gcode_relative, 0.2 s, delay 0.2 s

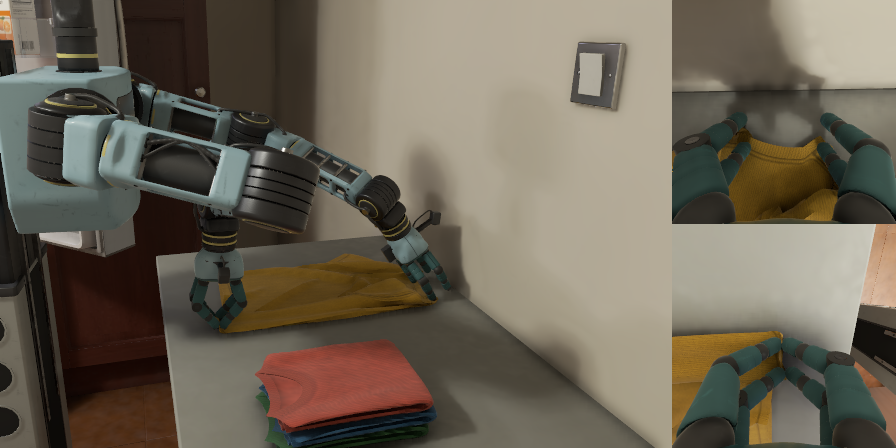R 249 -59 803, -7 -1 -100, -100 -7 7, 0, tips 19 -9 129, 19 5 128, -19 9 129, -19 -6 128. L 683 29 805, 54 4 -84, 7 -100 0, 75, tips 19 46 131, 19 -46 131, -19 -46 131, -19 46 131. Base. Camera 233 -1050 1292, 22 93 -30, 98 -22 2

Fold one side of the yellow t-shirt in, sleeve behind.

T1 G91 G1 X-1.5 Y-0.7 Z0.0 A0.0 B0.0 C0.0 S26.8
T1 M100 (thumb) 0.0 -4.8 -0.2
T1 M100 (index) 0.0 5.5 -0.1
T1 M100 (middle) 0.0 5.2 0.6
T1 M100 (ring) 0.0 -4.8 0.5
T2 G91 G1 X0.0 Y0.0 Z0.0 A0.0 B0.0 C0.0 S76.0
